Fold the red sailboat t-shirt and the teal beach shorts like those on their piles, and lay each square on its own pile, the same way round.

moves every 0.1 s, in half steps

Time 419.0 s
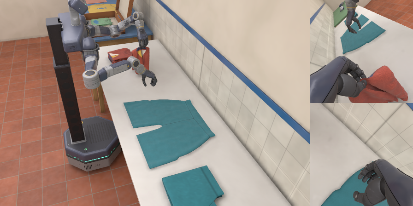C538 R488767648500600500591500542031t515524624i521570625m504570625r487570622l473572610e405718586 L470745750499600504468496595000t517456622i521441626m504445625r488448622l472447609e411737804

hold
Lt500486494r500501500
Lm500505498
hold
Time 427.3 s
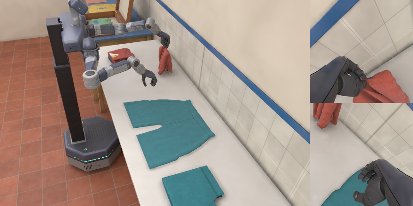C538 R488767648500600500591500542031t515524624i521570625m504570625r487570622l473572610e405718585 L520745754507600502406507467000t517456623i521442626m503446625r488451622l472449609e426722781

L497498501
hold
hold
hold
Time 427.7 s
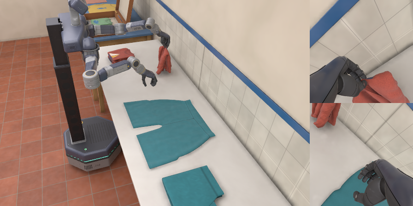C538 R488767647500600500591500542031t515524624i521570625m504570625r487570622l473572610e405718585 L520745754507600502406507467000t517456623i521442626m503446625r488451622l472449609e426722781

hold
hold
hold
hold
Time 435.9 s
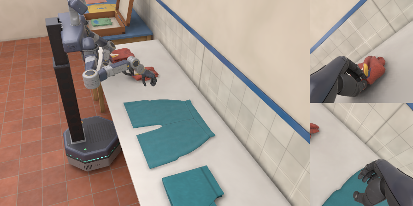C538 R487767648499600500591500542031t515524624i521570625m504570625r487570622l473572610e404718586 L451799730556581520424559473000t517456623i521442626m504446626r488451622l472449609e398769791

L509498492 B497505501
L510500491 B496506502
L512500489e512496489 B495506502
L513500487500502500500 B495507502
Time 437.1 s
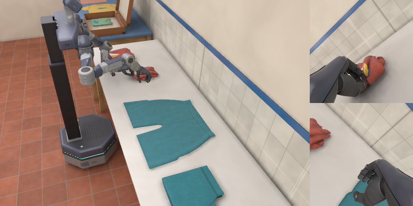C538 R477767659499600500590500544031t515524624i521570625m504570625r487570622l473572610e396718595 L452799730555581520423559473000t517456623i521442626m504446626r488451622l472449609e391769790

L525498479498502499500e518490479 B491513504
L525498477 B491513504
L526498475501502498500 B491513504
L526500476 B490514504
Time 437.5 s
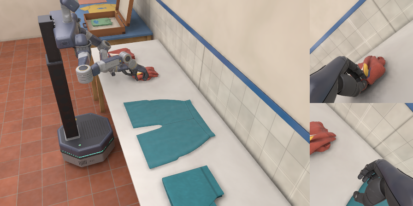C538 R472767665500600500589500545031t515524624i521570625m504570625r487570622l473572610e391718600 L452799730555581520424559473000t517456623i521442626m504446626r488451622l472449609e387767790

L526498476500502500500 B490514504
L524496475498504499500 B491514504
L524498477 B491514504
L526500476 B491514504
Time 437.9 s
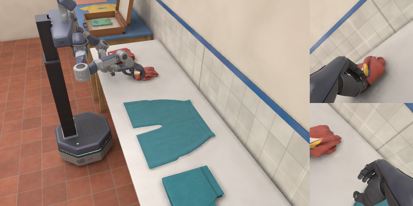C538 R466767671500600500589500546031t515524624i521570625m504570625r487570622l473572610e387718605 L451799730555581519423559473000t517456623i521442626m504446626r488451622l472449609e383766789

L526498476500502500500 B490513504
L525498475e518486475 B491513504
L524498477e517486474 B491513504
L524498477500502500500e512488475 B491513503
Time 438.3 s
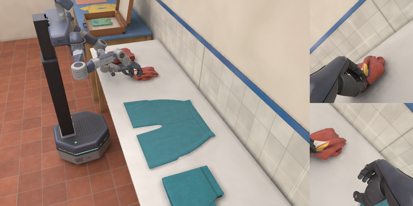C538 R461767676500600500588500547031t515524624i521570625m504570625r487570622l473572610e382718610 L452799730555581520423559473000t517456623i521442626m504446626r488451622l472449609e380763788

L523498479e510490476 B491512503
L521498480e510490476 B492512504
L521498480499502497500e510490476 B492512504
L521498481 B493511503
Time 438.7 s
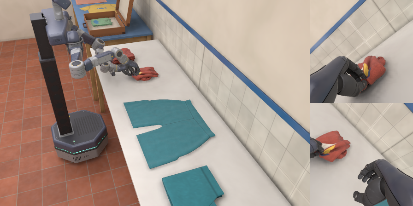C538 R457767681500600500588500548031t515524624i521570625m504570625r487570622l473572610e378718614 L452799730555581520423559473000t517456623i521442626m504446626r488451622l472449609e376761786

L518498482500502500500 B493510503
L516498483 B494509503
L515498485 B494509502
L514498487 B494508502
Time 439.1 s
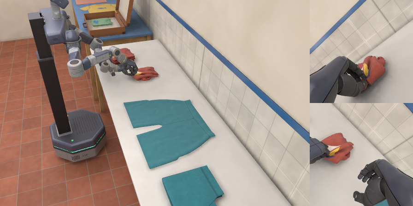C538 R452767685500600500587500549031t515524624i521570625m504570625r487570622l473572610e374718617 L452799730555581520424559473000t517456623i521442626m504446626r488451622l472449609e372759785

L512498488500502500500 B495507502
L508498491 B496506502
L508498491 B496506501
L508498492 B497505501
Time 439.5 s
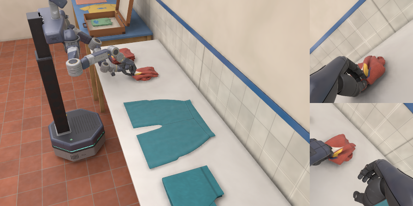C538 R449767688499600500587500549031t515524624i521570625m504570625r487570622l473572610e372718619 L451799730555581520423558474000t517456623i521442626m504446626r488451622l472449609e370758783

L504498495 B498503501
L502498496 B498502501
L501500498
B500501500
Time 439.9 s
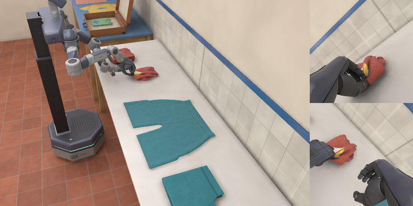C538 R448767689500600500587500550031t515524624i521570625m504570625r487570622l473572610e371718620 L451799730555581520423559473000t517456623i521442626m504446626r488451622l472449609e369758783

L497498501
hold
hold
hold
L496500500
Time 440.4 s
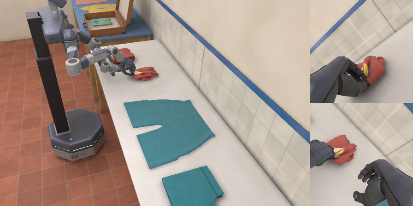C538 R448767689499600500587500550031t515524624i521570625m504570625r487570622l473572610e371718620 L451799730555581520423559474000t517456623i521442626m504446626r488451622l472449609e369758783

L496502500t500489496i499511496m500504498r500498500l500498501
Lt499500499i500504498m500498499r500493500l500493501
L497502501t498508501i500500499m500496499r500490500l500492500
L496504500t498514502i500495500m501491500r500493499l500489500
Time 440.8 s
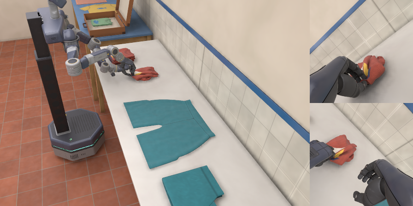C538 R448767689500600500587500550031t515524624i521570625m504570625r487570622l473572610e371718620 L451800730555581520423559473001t516459623i521442625m504444625r488445621l472443610e368758783

Lt498511502i500497500m501494501r500494500l500494500
L496502500t499510501i500493500m500492501r500491500l500492500
L493502501t500503500i500497500m500497500r500494501l501497500
L486500498t501504500i500494500m500495500r500493500l501494500
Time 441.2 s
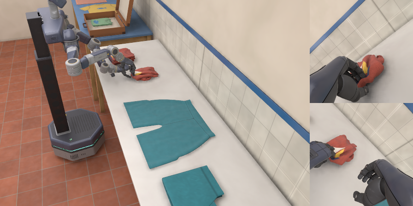C538 R448767689500600500587500550031t515524624i521570625m504570625r487570622l473572610e371718620 L450801730555581520423559474021t514472625i521436625m504435626r488435621l472433609e368759783

Rl500501500 L476496496t501502500i500498500m500498500r500497500l500497500
R498504506502498496500 L467494496t500505500i500495500m500495500r500494500l500494500
R499510508504496495500t500499500i500501500m500501500r500501500 L465494496t500503500i500498500m500498500r500498500l500497500
R500512511505494493500 L470494498t500507500i500494500m500494500r500494500l500494500
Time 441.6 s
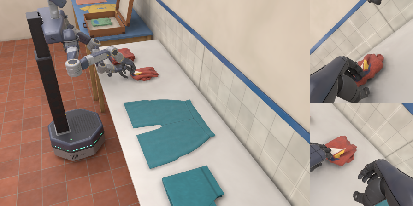C538 R448768690501600502586498551032t515523624i521570625m504570625r487571622l473573610e370720620 L444800729555581520423559474029t515475625i521431626m504431626r488430622l472428610e367760784

R500514511505494493500i500501500m500501500r500501500l500501500 L476492500t500503500i500498500m500498500r500498500l500498500
R500516511506492492500 L485492504499506502500t500504500i500496500m500496500r500496500l500496500
R501518513507492490500t501499500i500501500m500501500r500501500l500502500 L492492509500514504500
R503520514507492490500 L494490515499516506500
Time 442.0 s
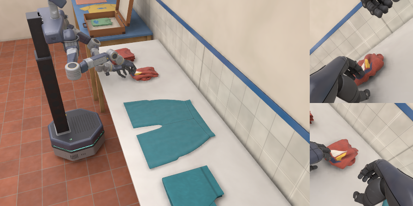C538 R449772692507600506583490555033t515523624i521571626m504571625r487572622l473574610e369726620 L441799729555582517421557478038t515480625i521427626m504426626r488426622l472424610e366761789

R502520516508492492500t500498500i500501500m500501500r500502500 L494490515499516506500t500501500i500499500m500499500r500499500e500494546
R501520513508490492500i500501500m500501500r500501500 L495490517499518506500t500501500
R501522513508490491500t500498500i500502500m500502500r500501500l500501500 L494490519499518506500i500499500m500499500
R503524514509492489500i500501500m500501500 L492490523499518506500
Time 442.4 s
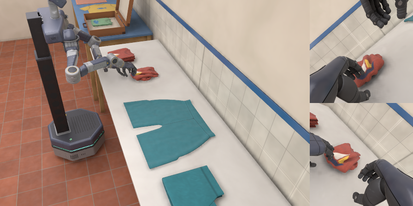C538 R451777696513598513578482560037t515521624i521573626m504573625r487573622l473575610e366734621 L440797733552585510416553488040t515481625i521426626m504425626r488425622l472423610e366761799

R502522516507492488500i500501500m500501500r500501500l500502500 L492490525499518506500t500501500r500499500l500499500
R502522516507490490500t500499500r500501500 L493490527498516506500
R502522516508490491500t500499500i500501500m500501500r500502500e494528508 L493490527498516506500
R503522514508492491500t500499500m500501500 L493490527499516506500
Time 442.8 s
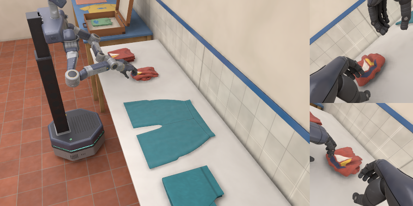C538 R452782700519596520571472564039t515520624i521574626m504574625r487575622l473577610e364741622 L439795738549587502413549499041t515482625i521425626m504425626r487424622l472422610e363760811

R502520512507492490500t500498500i500501500m500501500l500501500 L492488529499516506500i500499500m500499500
R501520513506490492500t500499500i500501500m500501500 L490490528499516506500e487484549
R501518513508492492500t500499500i500501500m500501500r500501500l500501500 L492490529500514504500e489480545
R501518513508494492500t500499500i500501500 L493490527500514504500e489482541
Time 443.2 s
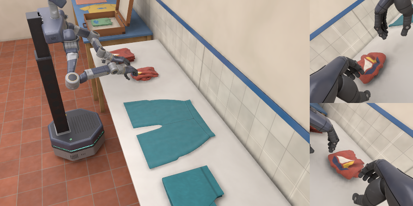C538 R453787703524593527565464567041t515519624i521575626m504575625r487576622l473577610e362748625 L437794744545589497411545509042t515482625i521424626m504424626r487424622l472422610e360757821

R502516512506494492500i500501500m500501500l500501500 L493492527498512506500t500501500r500499500l500499500e486484537
R500514509505494493500 L493494525498510504500
R501510507505494493500 L493492521499510502500
R499506506 L494494513499506502500
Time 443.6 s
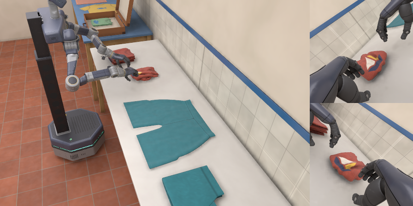C538 R454790704527591531560459568043t515518624i521576626m504576625r487576622l473578610e360755628 L436792748543590493411543516043t515482625i521424626m504424626r487423622l472421610e356754829

hold
hold
hold
R498502504501500498500 L502502501501500498500
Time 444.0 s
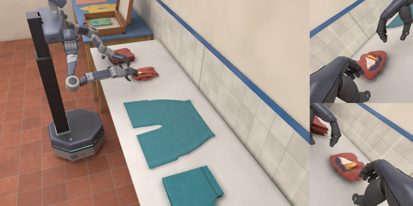C538 R454791705528590532559457568043t515518624i521576626m504576625r487576622l473578610e360756628 L436792749542591492411543517043t515482625i521424626m504424626r487423622l472421610e356753830

R500506509 L505506498500500496500
R503508512503500497500 L508508497498500495500
R504508515506500496500 L511508496498500495500
R504510517504500495500 L514508497499500493500
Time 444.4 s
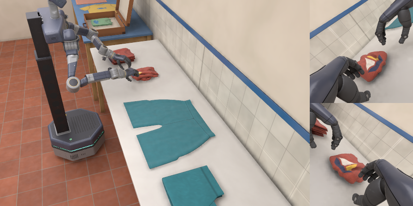C538 R455793707530589535558454567043t515518624i521576626m504576625r487576622l473578610e360759631 L438794749545589491413545517043t515482625i521424626m504424626r487423622l472421610e356755828

R505510518504500495500 L514508497499500493500
R505510518506500496500 L514510497499498493500
R507510518507500494500 L515510496500500491500
R508512517505500493500e504520517 L517510496498500490500
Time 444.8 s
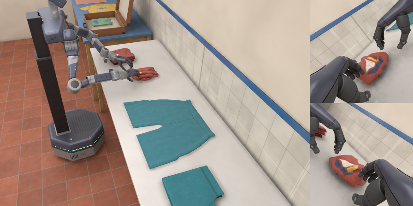C538 R457796712533586539556449565043t515518624i521576626m504576625r487576622l473578610e360764635 L443796747550586490416551517043t515482625i521424626m504424626r487423622l472421610e355759826

R508512517505500493500 L517510496497500492500
R509510519507500494500 L517510496499500493500
R509508519506500496500 L515510496499500493500
R510510517504500495500 L515508496499500493500e503508488
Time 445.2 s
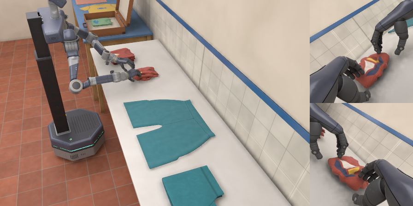C538 R460798716536583542554444563043t515518624i521576626m504576625r487576622l473578610e361769639 L447799746555583489418556516043t515482625i521424626m504424626r487423622l472421610e355762823

R509510515 L514508497499500493500e505504489
R509508515 L514506497e505502489
R509504515501500498500 L514506497
R508504512 L512506498
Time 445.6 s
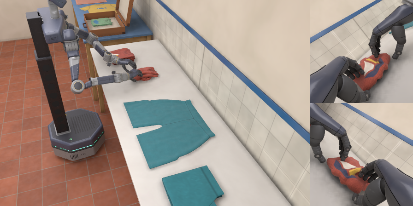C538 R462800719537582544553443562043t515518624i521576626m504576625r487576622l473578610e363772642 L451800746557582489420558516042t515481624i521424626m504424626r487423622l472421610e356762820

R507504509 L509506500
R504502506
Rt500499500 L502504501t500503500
hold
Lt501504500
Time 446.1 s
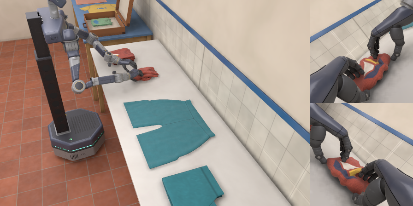C538 R463800720538582544553443562042t515519624i521576626m504576625r487576622l473578610e365772643 L452800745557582489420558516041t515480624i521424626m504424626r487423622l472421610e357762819

Rt500498501 Lt501505501
Rt500501500i500498500m500499500r500494500l500494500 L499502502t501499500i500502499m500502499r500507500l500506500
R499500502t501507499i500495499m500497499 Lt501493499i499505499m500503499l500507500
Rt501512498i499493499m500496499r500495500l500495500 L502502501t501487498i499507499m500504499
R501500503t501517497i499491499m500495499r500497500l500497500 Lt501485497i500508499m500505499r500503500
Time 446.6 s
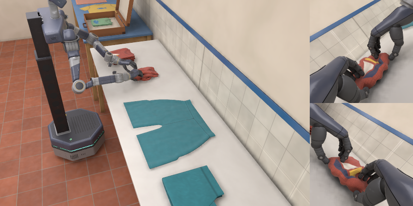C538 R464801720537582543553443562032t516525623i521571625m504573625r487571622l473573610e365772643 L452801745556582489420557515031t516474623i521429625m504427625r487430622l472428610e357762819

R498500504i500492499m500495499r500497500l500497500 L500498500t501488497i500507499m500505499r500503500l500503500
R497500503t500510498i500493499m500495500r500496500l500496500 L498500499t500491498i500506499m500505499r500504500l500504500
R499500502t500506499i500494499m500494500r500495500l500495500 L498502499i500505499m500504500r500504500l500505500
R501500503t500505499r500495500l500495500 L500502500t500496500i500504500m500504500r500504500
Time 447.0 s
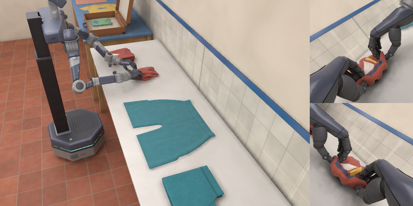C538 R464801720538582543553442562010t516539621i521562624m504566624r487565622l472567610e365773644 L453801745557582489420558515010t516461621i521437623m504433624r487435622l472433610e357763818

R498502504t500505499i500495499m500495499r500496500l500496500 Lt500496500i500504500m500504500r500503500l500503499
R498502504t500504499r500496500l500496500 L499500502i500504500r500503500l500503499
Rt500505498i500495499m500496499r500497500 L499502502t500495499i500505499m500504500r500504500l500504500
R499500502t500506498i500495499r500497500l500497500 L502502501i500506499m500504500r500504500l500504500
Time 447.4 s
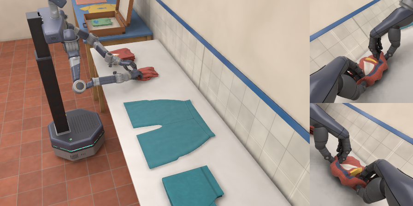C538 R464802721538582543553442562006t516540621i521560624m504563624r487560622l472562610e365773644 L453802745557582489420558516005t516459621i521439624m504437624r487439622l472437609e357763818

R499502502m500497500 Lt500495498m500504499r500503500
R500502504t500506498i500495499m500497500 L500502500t500494498i500506498m500504499r500503500l500503500
Rt500507498i500494499m500496500r500499500l500499500 L500502500i499506498
R499502502r500498500 L500502500
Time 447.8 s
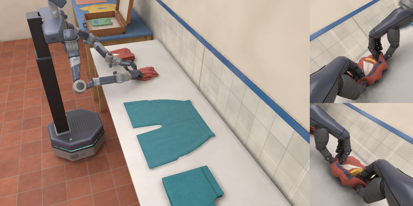C538 R465802721538582544553442562005t516540621i521559624m504562625r487559622l472561610e366773645 L454802745557582489420558516004t516459621i521440624m504439624r487442622l472440609e357763818

Rt500508498m501496499l500498500 Lt501493498i500506498m500503499
R499502502t500509497i499493498m501496498r500498500 L499502502r500501500
Rm500495499r500498500l500498500 Li500507498m500504499l501501500
R496502498t500509497 L496502500
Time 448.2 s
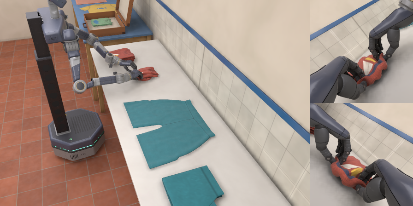C538 R465803722538582544553442562004t516540622i520559625m504561625r487556622l472558610e366774645 L454803745557582489420558516003t516458622i521440624m504439625r487443622l472441609e357763817

L496502500t500493497r500501500
Rt501510496i500492497r500499500l500499500 Lt500492497i499508498l500501500
Rm501495498
Ri500492498 Lm500504499
Lr500501500
Ll500501500
Rt500511496i500492497r500499500l501499500 Lt501491497m501504498
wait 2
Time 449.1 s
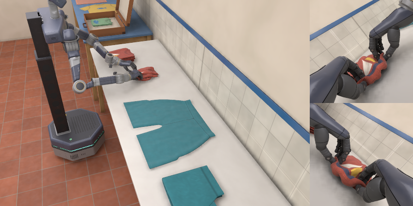C538 R465803721538582544553442562004t516540622i521558625m504560625r487554622l472557610e365774645 L454803745557582489420558515003t516459622i520441625m504440625r487445622l473443609e357763817

Lm500504499
Li500509498
Lr500501500
Li500509497m500505498l500501500
Lt501490496i500509497
Lm500505498r500501500
L497500501
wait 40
R497492501499502502500 L499494502499498502500
R497486501498502504500 L501486503498498506500
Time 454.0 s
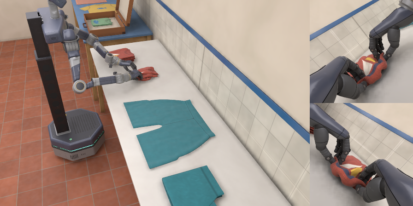C538 R465803721537582543554443562004t516540622i521558625m504560625r487554622l473556610e366773645 L454803745556582489419557515003t516459622i521441625m504441625r487446622l472444609e357763817

R500482500498502506500e523468473 L501480503499498506500
R500478500497502507500 L500478504499498506500
R500476500497502507500m500495498 L501478503498498506500
R499476502498502506500 L503476503498498506500e517474507
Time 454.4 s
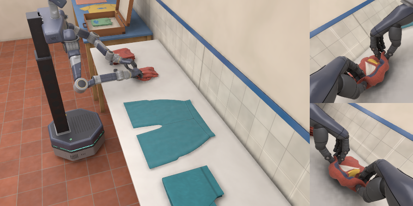C538 R465799721534585541558447562004t516540622i521558625m504560625r487554622l473556610e371765639 L454799746552584489416553513003t516459622i521441625m504441625r487446622l472444609e359759819

R499474502498504506500 L503474503497498507500
R499474502499504508500 L502474505497496507500t501489496
R499472502499502508500 L504474506499496508500
R500472500497502507500e526458485 L505472504499498508500
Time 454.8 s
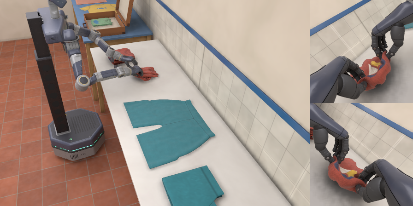C538 R465794721530587539562451561004t516540622i521558625m504560625r487554622l473556610e376757634 L455794747548587489413549510003t516459622i521442625m504441625r487446622l472444609e363754820

R502470501497504507500e528456486 L505470504497498507500i499509497m500505498r500501500l500501500
R501470503497504507500e526464491 L503472503497498507500
R504470502497502507500e522470494 L504472506497498507500
R506470502497502507500e523472497 L506468507497496507500
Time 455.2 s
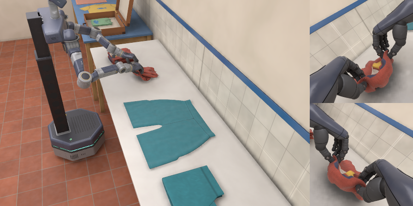C538 R466787721526590536566457561004t516540622i521558625m504560625r487554622l473556610e381749632 L457788747543590487410544508003t516459622i521442625m504441625r487447622l472445609e365748821

R506470502499502508500e522472499 L506468507497496507500
R506468501497502507500 L507470505497498507500
R508468501497504507500 L508468508499498508500
R507470503497504507500 L506468507498498510500
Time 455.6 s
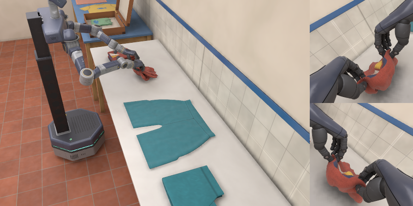C538 R468782721521592534569461561004t516540622i521558625m504560625r487554622l473556610e386742631 L458782748538592486408539505003t516459622i521442625m504441625r487447622l472445609e368742821

R509468504497502507500 L508468508496496509500
R510468502498502510500 L509468510497496507500
R510466502498502510500 L508468508497498507500e512468498
R510466502497504507500 L508466506497498507500e512466497
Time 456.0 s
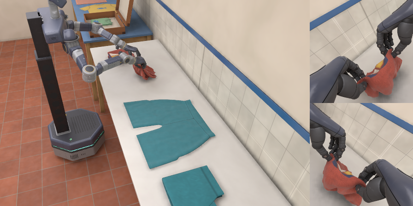C538 R471774721515594531574468560004t516540622i521558625m504560625r487554622l473556610e391737632 L461775750531594485405532502003t516459622i521442625m504441625r487447622l472445609e370736821

R509468504497504507500 L508466508496496509500e509476495
R507468503496502509500 L506468507496496509500e507482494
R507468503497502507500 L507468505499498508500t501488496e508480492
R507468503498502506500 L508466506499498506500e508476492
